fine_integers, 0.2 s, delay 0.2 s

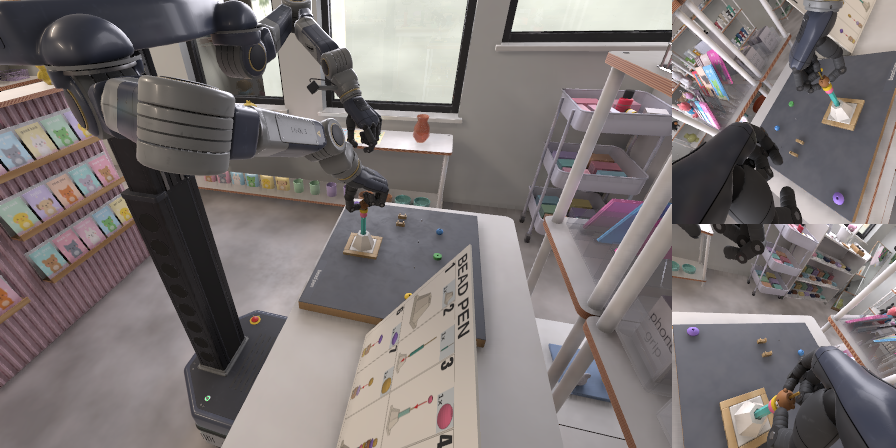R 454 20 141, -7 6 -100, 73 69 -1, 9, tips 17 29 106, 18 62 108, 6 43 70, -10 41 63, -21 40 56. L 400 212 203, 0 0 -100, -82 57 0, 15, tips 17 -26 106, 17 -69 108, 6 -43 74, -10 -41 66, -22 -39 59. Base. Camera 602 -642 577, -26 78 -58, 96 29 -4
45446,2027,14074,-12114,-28055,-476,869,1721,2887,10648,1778,6171,10834,613,4341,6968,-977,4114,6254,-2143,4021,5626,39987,21171,20346,-14578,27813,73,1540,1669,-2565,10603,1698,-6872,10791,622,-4337,7371,-969,-4069,6560,-2155,-3929,5908,0,0,0

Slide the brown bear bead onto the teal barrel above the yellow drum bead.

46400,919,14203,-12113,-28053,-474,902,1721,2787,10648,1781,6275,10834,607,4343,6960,-976,4114,6340,-2115,4019,5615,39714,21241,15923,-14580,27816,66,1785,1669,-2365,10703,1698,-6972,10791,623,-4340,7384,-971,-4073,6575,-2136,-3928,5910,-5,4,1
